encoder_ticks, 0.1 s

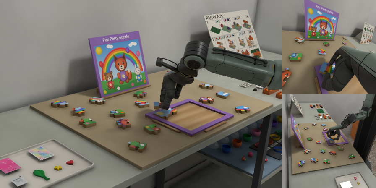R joints -7 -5 105 -35 -82 86, 527 -59 61, 24 6 -97, 26 -97 0, 21, tips 23 28 130, 23 82 131, 8 54 76, -13 52 68. Torso joints 771. Base. Camera 302 1242 585, 21 -91 -35, -97 -25 6
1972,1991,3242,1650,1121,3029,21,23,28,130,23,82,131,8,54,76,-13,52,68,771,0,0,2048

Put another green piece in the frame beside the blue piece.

1972,2015,3213,1605,1016,3166,6,23,40,126,25,69,126,8,54,76,-13,52,68,771,0,0,2048
